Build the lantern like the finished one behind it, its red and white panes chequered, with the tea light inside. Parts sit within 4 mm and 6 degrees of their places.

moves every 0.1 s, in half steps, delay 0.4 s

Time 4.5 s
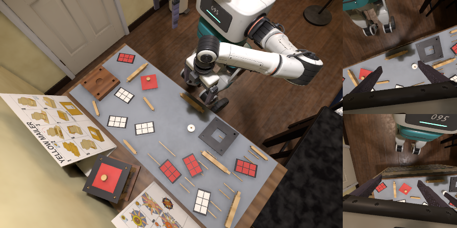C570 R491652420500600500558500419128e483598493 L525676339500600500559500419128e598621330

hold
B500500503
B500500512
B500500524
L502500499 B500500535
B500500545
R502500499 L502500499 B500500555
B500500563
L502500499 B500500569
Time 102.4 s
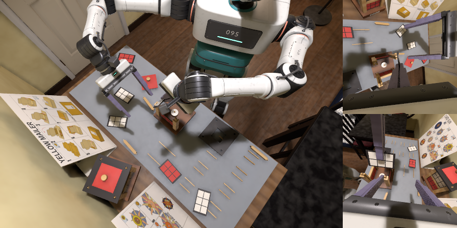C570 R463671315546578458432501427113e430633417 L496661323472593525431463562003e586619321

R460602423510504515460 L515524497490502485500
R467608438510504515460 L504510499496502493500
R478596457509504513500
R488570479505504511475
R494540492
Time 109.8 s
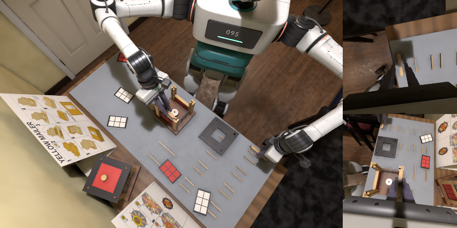C570 R493681317530591473433500426013e435625400 L602718279500600500431500428032e663635321

R500500500
hold
R500502500 L500500500500500500475
R500512500
R500524500
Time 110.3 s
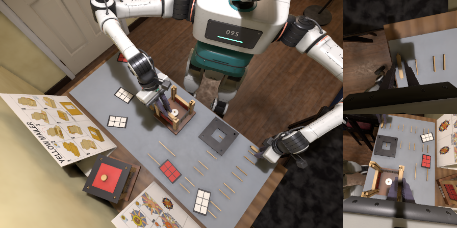C570 R493683317530591473433500426013e434626400 L602721279500600500431500428032e662636321

R500542500
R500558500
R500560500
R498552501
R498534501
R500518500500498500519
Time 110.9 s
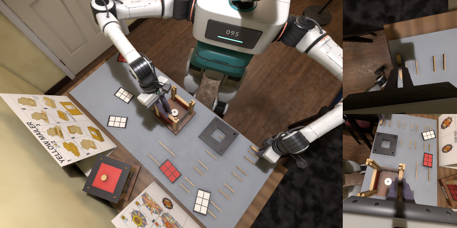C570 R493690317530591473433500426013e434628400 L602721279500600500431500428013e662636321

hold
R500502500
hold
hold
hold
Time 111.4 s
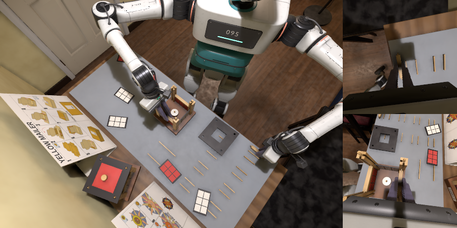C570 R493700317531591473434500425013e434632399 L602721279500600500431500428013e662636321

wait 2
R500484500 L495484503500506500500
R500464500e502480503 L484464508500512500500e496482498
R500434500500502500500 L457442519500526500500e479472490
R496412501503504501500 L431428530500538500500e466464485
R474408501510514500500 L414424537500544500500
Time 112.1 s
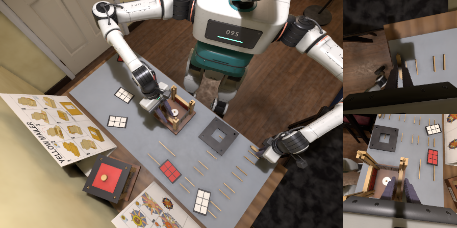C570 R493699317531591473434500425032e434632400 L602720279500600500429500429013e663636321

R448418501517526503500 L406426539500548500500
R419450502519532504500 L401428543502548499500
R399482503519532504500 L400432545502548499500
R390510505518534505500 L398434545501548502500
R390524502516534506500e497500507 L398438545501548502500
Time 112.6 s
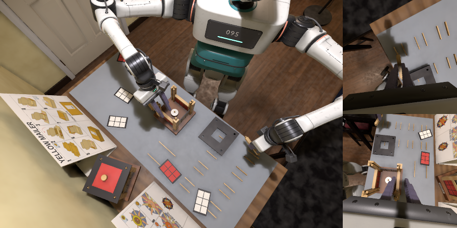C570 R489680317528593475428503431032e435625400 L586704286500600499412500453013e656629318

R393536502516534506500e498502501 L398440545500546500500
R396544503517532508540e499510496 L395444544500546500500
R400556505516534509540e500512493 L392446547501548502500
R406562503514534510540 L390450548501548502500
R412566502512534511540 L390456548498548501500
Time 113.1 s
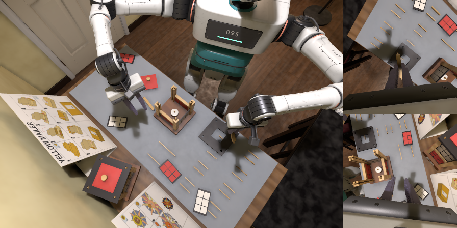C570 R462679318518597484410510458032e434623402 L559686299500600500400500497013e635620313

R419574502512534511540 L390464548498548501500
R432582503511532509540 L392484547501546502500
R446582503509530510540 L399506544501542502500
R469564501507524510527 L434524528499532503500
R487542502504514507500 L469532511499520503500
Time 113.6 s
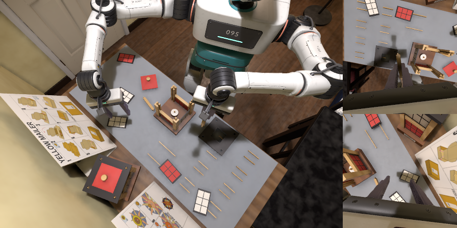C570 R436695319508600494401507490072e435626399 L529672312501600500409501542013e606614315

R497520499 L493522500
R500506500498502501500 L500508500500502500500
R500500500
hold
hold
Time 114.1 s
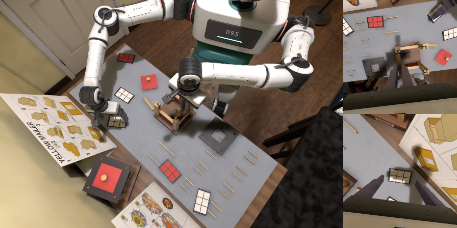C570 R426712320500600501401500511113e436632393 L511676320500600500425500567013e586616322

hold
hold
R500508500 L499504498
R500516500 L501510497
R500530500 L502520499
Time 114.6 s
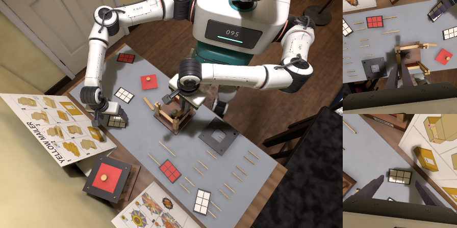C570 R426712320500600500401500512113e436633394 L511676320500600500426500567013e585617322

R501538502 L502524499
R501540502 L500524500
R500536500 L500520500
R501524497 L500514500
R502512499 L500508500
hold
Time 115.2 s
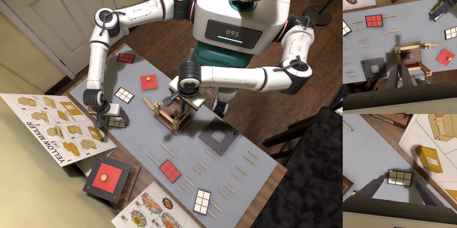C570 R426718320500600500401500512113e436635393 L511680320500600500426500567013e586618321

hold
L499500498
hold
R498502501500500500477 L500502500
L500512500
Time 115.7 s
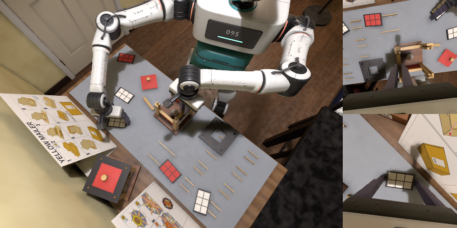C570 R426723320500600500401500512113e436637392 L511683320500600500426500567013e586620320

L500524500
L500542500
L500558500
L499560498
L498552501
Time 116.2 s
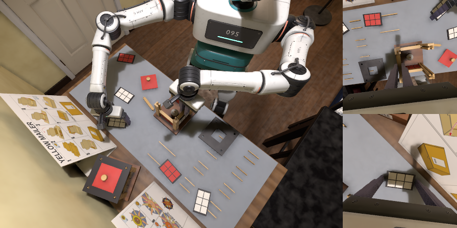C570 R426723320500600500401500512113e436637392 L511685319500600500426500567013e586620320

L500536500498500501500
L500520500498500501519
R500502500 L499506498
hold
hold
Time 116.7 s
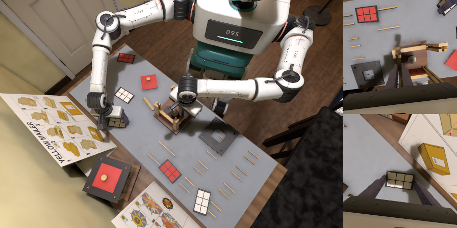C570 R426723320500600500401500512099e436637392 L511699320500600500426500567013e586627319

hold
hold
hold
hold
hold
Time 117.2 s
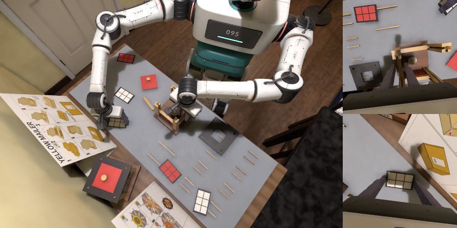C570 R426723320500600500401500512099e436637392 L511700319500600500426500567032e586628318

hold
hold
L499500498
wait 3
R506486498501494497500 L500488500
R515466494500484493500 L500474500501498502500
R538438484497468485500e504478495 L506458494502492511500
R562420477494456477500e507474488 L511448488502484521496
R579412471492448474500 L519442478503478527500e580474475
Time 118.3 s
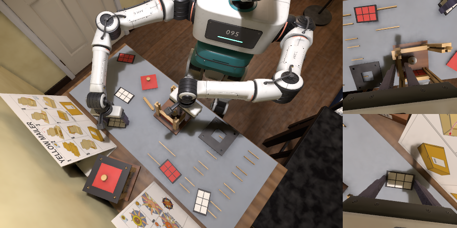C570 R426723320500600500401500511099e436637392 L511700319500600500425500567032e586628318

R587412468489444473500 L523442473507476529500e588480477
R590414466487444473500 L526446470507476529500
R594416463484444472500 L529448468509476528500
R594416463479446473500 L531450467512476528500
R595418465478448474500 L533452466512478528500
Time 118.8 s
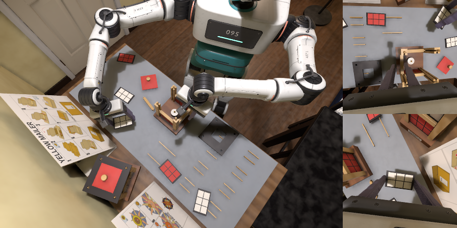C570 R441704314518598498405517474099e437632391 L514687316484599501419486556032e597623315

R596420464475448474500 L534452465512478528500
R598422463472448473500 L535454462513478527500
R597424461468452474500 L536458461515480526500
R597426461466454475500 L538460463515482526500
R596430464466456475500 L539466462515482526500
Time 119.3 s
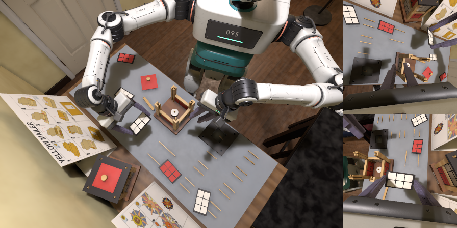C570 R466681305543590497437527428099e442629382 L522673307457590503416459535028e622623311

R593442466467460476500e536496464 L538478463515482526500
R570468472473472482500 L525494473512488518500
R543490481482484488500 L513508487508494512500
R516500492491492494500 L504508495503496505500
R503500498
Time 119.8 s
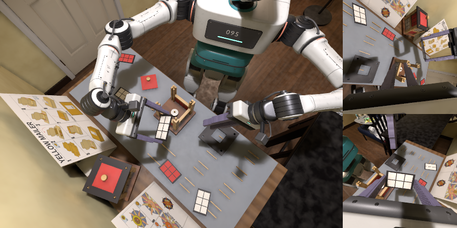C570 R493661294565576496481511402099e451628371 L532662296435576505425435512028e644629313

L500500500500500500500
hold
hold
hold
B499500497
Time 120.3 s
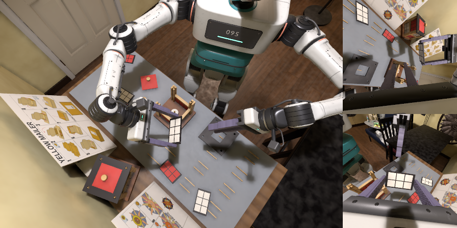C570 R501658291571571495493500400099e455628367 L535663294429571505430429505028e651634315

B499500488
B500500476
L497500499 B501500463
R496502501 B500500451
B500500442
L498500504 B500500434
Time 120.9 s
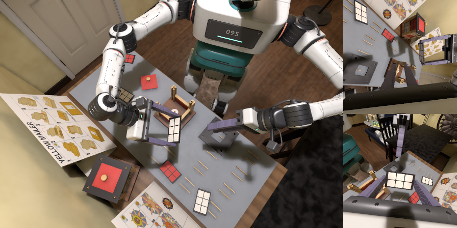C570 R499658292570571494491500400099e455628369 L533663294429571506430429506028e650634314

B500500429
R498500501 B500500425
B500500424
B500500426
B500500430
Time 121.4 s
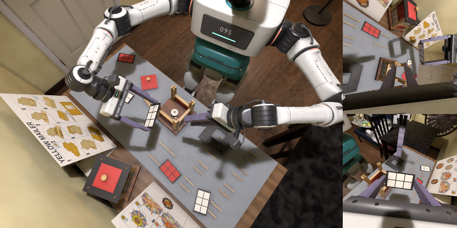C570 R476658308568571481472500404099e447628392 L510663303432571520432429520028e628634300

B500500435
B500500443
R502500499 B500500453
B500500464
L501500497 B500500476
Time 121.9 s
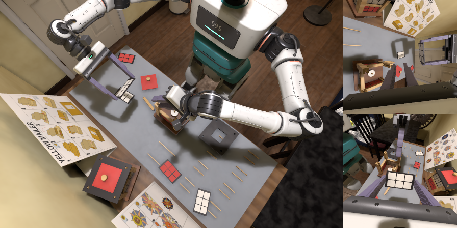C570 R449658338560571462447500415099e445629426 L481663324440571538440429538028e593634288

R502500499 L502500496 B500500489
R502500496
hold
hold
hold
